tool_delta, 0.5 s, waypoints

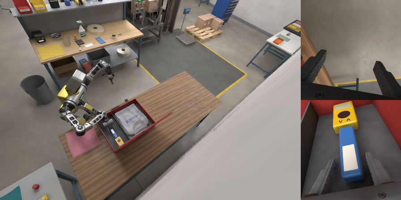R -225 1485 632, 54 50 -68, -78 -1 -62, 52. L -300 1300 1211, 17 99 -3, -18 6 98, 85. Base. Camera 1512, 11 80 59, 99 -13 0

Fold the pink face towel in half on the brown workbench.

R544500475500493500500 L500500500 B500500500
